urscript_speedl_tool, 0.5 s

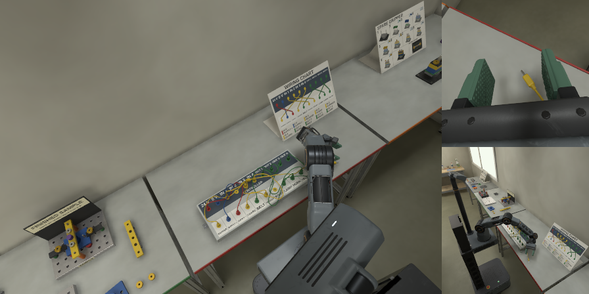R 424 1183 762, 81 52 -25, -35 9 -93, 60. Base. Camera 1287, -11 81 58, 99 13 0

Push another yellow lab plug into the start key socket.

speedl(in_tool([-0.055, 0.008, 0.022, 0.20, 0.01, -0.32]), a=5)
rq_move(93)
set_base([0.000, 0.000, 0.000])
